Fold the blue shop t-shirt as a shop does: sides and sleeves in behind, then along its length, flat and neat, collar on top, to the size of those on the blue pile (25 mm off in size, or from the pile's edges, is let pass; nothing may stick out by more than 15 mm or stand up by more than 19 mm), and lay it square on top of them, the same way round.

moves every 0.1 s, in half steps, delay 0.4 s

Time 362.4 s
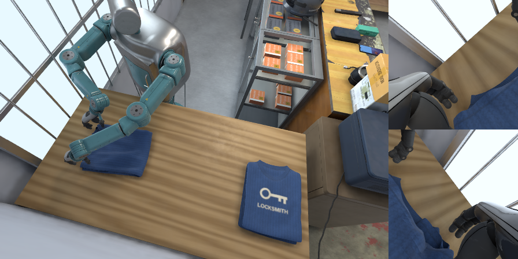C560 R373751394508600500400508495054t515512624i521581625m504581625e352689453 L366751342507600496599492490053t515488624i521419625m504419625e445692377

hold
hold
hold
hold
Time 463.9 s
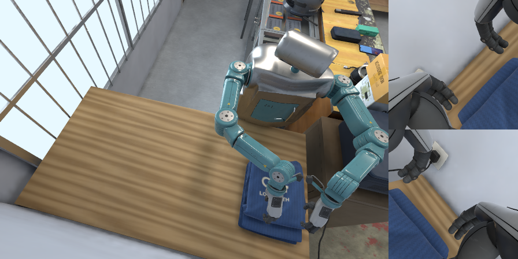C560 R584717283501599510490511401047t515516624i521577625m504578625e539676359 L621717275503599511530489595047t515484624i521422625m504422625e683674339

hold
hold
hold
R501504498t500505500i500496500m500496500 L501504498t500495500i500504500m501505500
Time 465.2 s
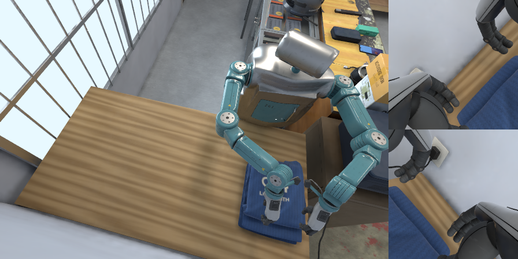C560 R583722281501599511490511401033t515523624i521571625m504571625e540678359 L620722273503599510530489595033t515478624i521429625m504430625e682676338

R496544488i500505501m500503501 L498542487i500497500
R495542490 L498542489497500501500
R498542493 L497542490t500503500
R499540496 L500542494
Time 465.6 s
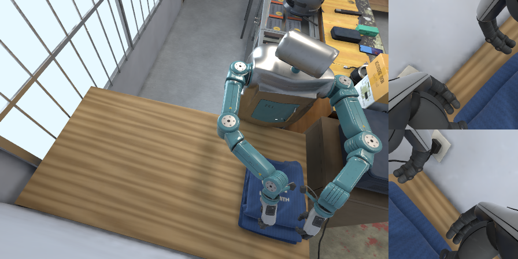C560 R581730277501600510490510401015t516535622i521563624m504566624e542682358 L619730269503599510530490595020t516469623i521434625m504433624e678681338

R501538498 L499538497
R498534499 L498536499
R500532500 L499530502
R500526500 L501526503
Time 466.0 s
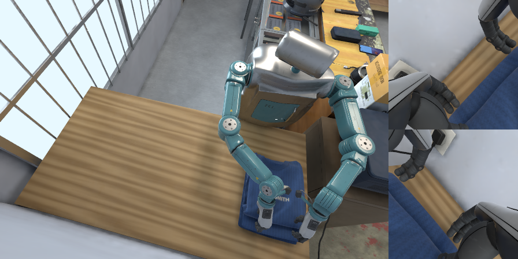C560 R581739275501600509490509401031t515524625i521570625m504570625e544687358 L619739266503600508530491595030t515476625i521430625m504430625e676686339

R500518500 L502518501
R499514502 L500514500
R500514500
R500514500t500499500
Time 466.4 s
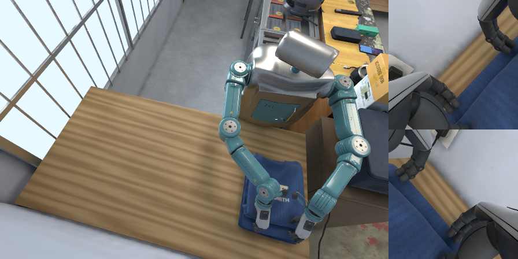C560 R581746275501600509490509401031t515524625i521570625m504570625e545691358 L619746266503600508531491595031t515476624i521430625m504430625e675690339

hold
Rt501499500 Lt502501501
hold
Rt501498500
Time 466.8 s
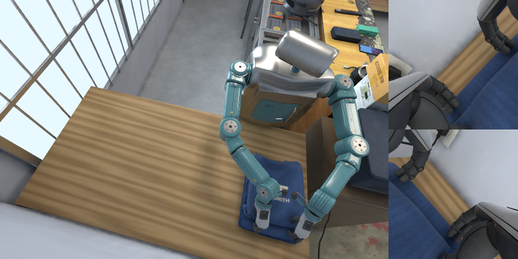C560 R581747275501600509490509401031t515524624i521570625m504570625e546692358 L619747267503600508530492595031t514476624i521430625m504430625e674691339

hold
Rt502498500
Lt502501500
hold
Rt502499501
hold
Lt503500500
hold
Rt502498502
Rt501501501i500496500m500496500e495498502 Lt501497500i500503500m500504500
R499508504497500501500t500504500i500495500m500495500 L501508503497500501500t500496500i500504500m500505500e513496498
R500508506t500506500i500495500m500495500 L502506505i500504500m500505499
R500508506i500494500m500494500 L502506505t501497500i500504500m500506499
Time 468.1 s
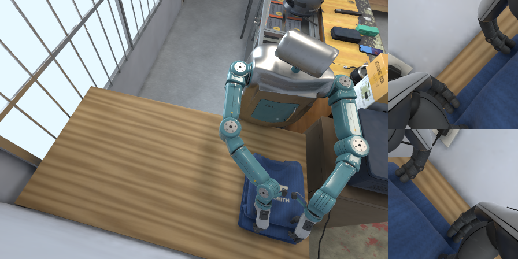C560 R581747275501600509490509401031t515524624i521570625m504570625e546692358 L619747267503600508530491595031t515476624i521430625m504430625e674691339

Rt500504500i500495500m500495500 L503508503500500500500t501497500i500504500m500505500
R499508504503500499500t501505500i500494500m500494500 L503508503503500499500i500504500
R499510504504500499500t501505500i500494500m500494500 L503508503505500498500t501498500i500504500m500504500
R499510504506500500500t501505500i500494500m500494500 L501508503505500498500t500498501i500504500m500505500
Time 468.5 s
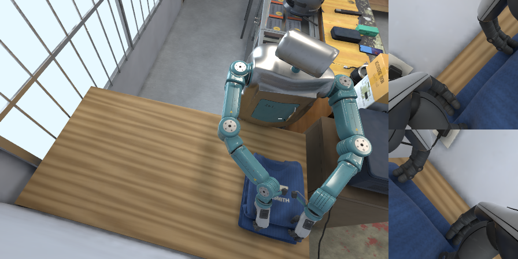C560 R581746276501600508490508401022t514528624i521565626m504565626e544691359 L619746267502600507531493595023t514473624i521434625m504435625e676690339

R501510504506500500500t500506500i500494500m500494500 L501508504507500498500t500498501i500505500m500505500
R501510504509500499500t500506500i500493500m500494500 L502508505510500497500t500498501i500505500m500505500
R499510504509500499500t500507500i500493499m500494500 L503508503510500497500t501497500i500505500m500505500
R499510502506500500500t500507499i500492498m500494499 Lt500496500i500505500m500505500
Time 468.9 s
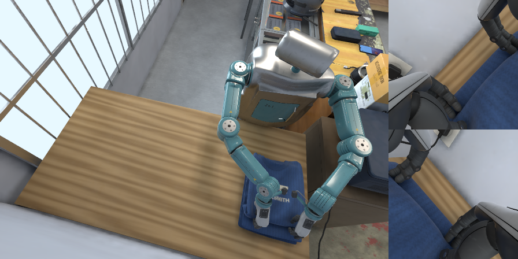C560 R581746277501599510490510401011t515532625i521558626m504558626e544691359 L620747268503600509531490595015t515470623i521439625m504441625e676689339

Rt501507498m500497498 L502508501503500499500t500496500i500506499m500506499
Rt502523491i498483493m501491495 Lt500495500i500507499m500507499
Rt504536483i496475488m502487493 Lt500499500i500507499m500503499
Rt506542477i495470484m502484491 Li500506499
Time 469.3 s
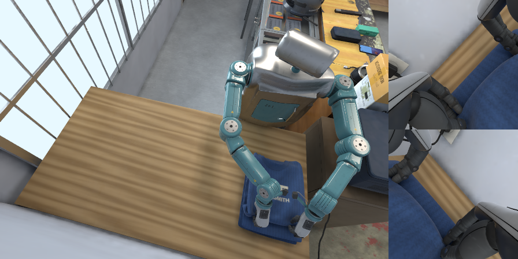C560 R581746278502599515491515402002t515536626i521553626m504552627e546690358 L620747269504599515530485594006t515466624i521444626m504446626e674689339

Ri495471484 Lt501487496i499508497m501507497
Lt503472489i498516492m501512494
L499508502t505461480i497523487m501516491
Lt506461479i498525486m501515491
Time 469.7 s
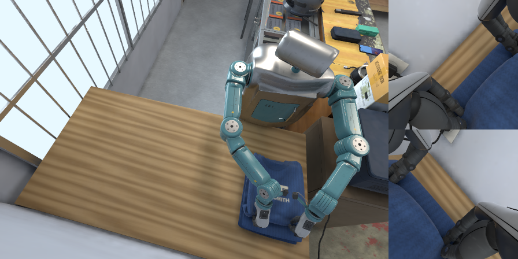C560 R581746278502599516490516402000t515537625i523551626m501551626e547690358 L620746269505599515530484594004t515467625i522448626m504448627e673689339

hold
hold
Lm501510494
Lt505463480i497526486
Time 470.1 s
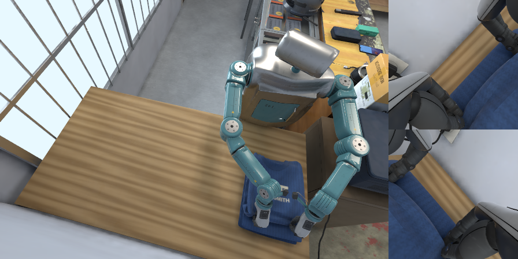C560 R581746278502599516490516402000t514537625i521551626m503551626e547690358 L620747269505599515530484594000t514463624i519450625m504452625e673689339

hold
Lm501510494
R499508504
R499504504500500500500 L501502503500500500500
R499500504497500501500 L501496503497500501500m501511494
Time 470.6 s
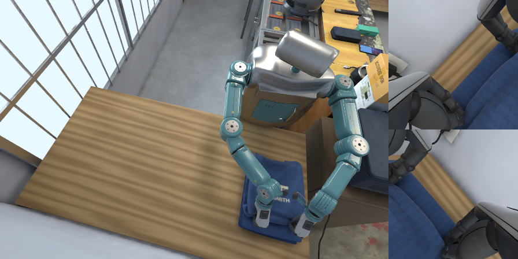C560 R581746278502599516490516402000t514537625i521551626m503551626e547690358 L620747269505599515530484594000t515459623i521450625m504455623e673689339

R499494502496500501500 L502492501493500502500
R498490499493500502500 L501488498493500502500
R499488497491500501500 L499486497492500504500i497525486
R498488493491500501500 L498488493492500504500
R495490490491500501500 L498492489493500502500
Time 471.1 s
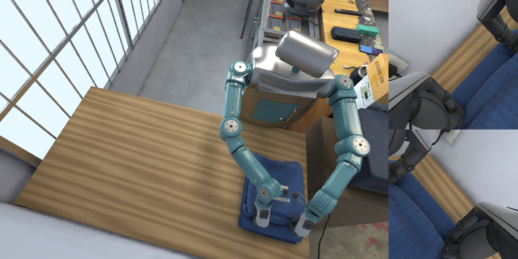C560 R581746278502599515490515402000t514537625i521551626m503551626e546690358 L620746269504599514530485594000t515458623i521451625m504455624e674689339

R497494490494500500500 L496494488493500502500
R497496490496500501500 L496496492
L499498496497500501500
hold
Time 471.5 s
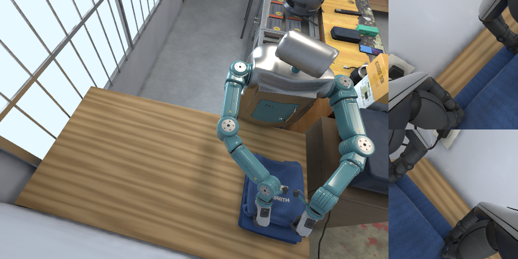C560 R581744277501600509490509401000t514537625i521551626m503551626e543689359 L620744268502600509530491595000t513454622i521452625m504456624e678688339

hold
Lt504482492i498514493m500502497
hold
Lt505475486i498519489m500504496
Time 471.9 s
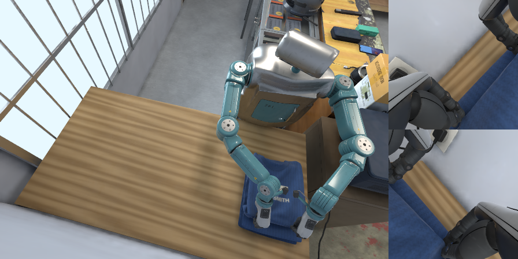C560 R581743275500600505490505401000t514537625i521551626m503551626e543689359 L619743266502600505531495595000t514454622i521452625m504456624e677688339

Lt505477486i499520489
Lt504484490i500515492m501503498
Lt503492495i501509496m501500500
Lt502499499i504505499m500498502
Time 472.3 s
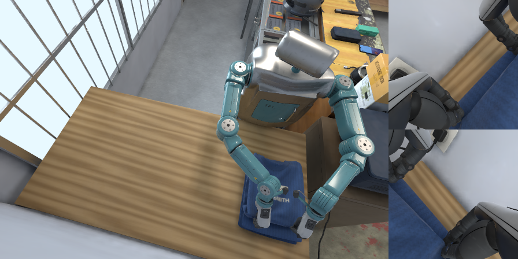C560 R581743275500600505490505401000t514537625i521551626m503551626e543689359 L619743266501600505531495595000t513453622i521450625m503454623e677688339

Lt501506501i505501501m500495503
hold
Lt499506501m499496502
Lt500503500
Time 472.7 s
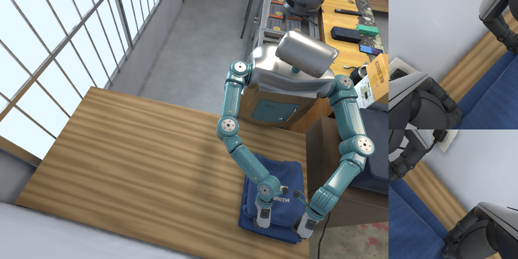C560 R581743275500600506490506401000t514537625i521551626m503551626e543689359 L619743266501600505531495595000t513453621i521449625m503454623e677688339

hold
Lt502487495i499507497m501505497
Lt504474487i498516491m502510494
Lt505471484i498518489m502511493
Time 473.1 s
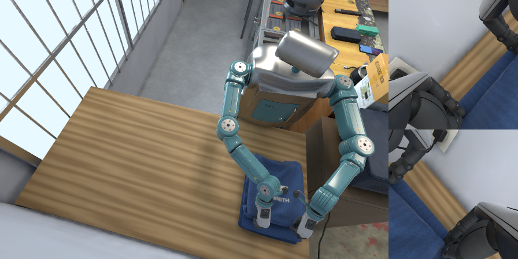C560 R581743275500600506490506401000t514537625i521551626m503551626e543689359 L619743266501600505531495595000t513459622i522450625m503449626e677688339

Lt504481490i500512493m502507496
Lt504489495i503506498m502504498
Lt504497498i505499501m502502499
Lt503505500i506495502m501500500
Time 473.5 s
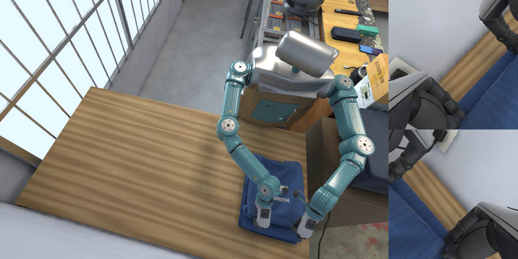C560 R581743275500600506490506401000t514537625i521551626m503551626e543689359 L619743266501600505531495595000t511455620i519454624m502451625e677688339

Lt500507501i502494502
Lm500500501
Lt500498499i499503499m500502499
Lt500511503i499499501m500499501
